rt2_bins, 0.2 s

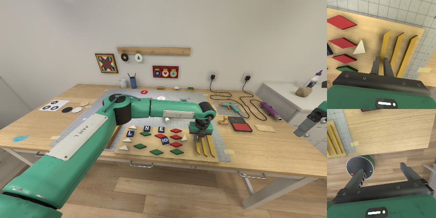R 408 -526 262, 0 0 -100, 0 -100 0, 110. L 534 -177 41, 1 0 -100, -6 -100 0, 13. Base. Camera 141 -1 561, 79 3 -61, 3 -100 0

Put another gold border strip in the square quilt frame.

0 128 128 128 128 128 128 0 129 138 143 128 128 140 235 128 128 128
